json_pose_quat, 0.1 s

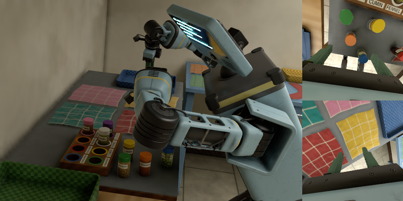R 448 -461 231, 2 -35 -94, -18 -92 34, 54. L 380 106 154, -3 -3 -100, 1 -100 3, 110. Base. Camera 328 1273 720, 5 -93 -35, -99 -9 11
{"right": {"position": [0.448, -0.461, 0.231], "rotation": [0.177, 0.980, -0.088, 0.026], "gripper": 0.054}, "left": {"position": [0.380, 0.106, 0.154], "rotation": [0.017, 1.000, 0.005, -0.014], "gripper": 0.110}, "base": [0.000, 0.000, 0.000]}

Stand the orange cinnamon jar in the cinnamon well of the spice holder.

{"right": {"position": [0.449, -0.461, 0.230]}, "left": {"position": [0.385, 0.108, 0.155], "rotation": [-0.001, 1.000, -0.004, 0.004]}}
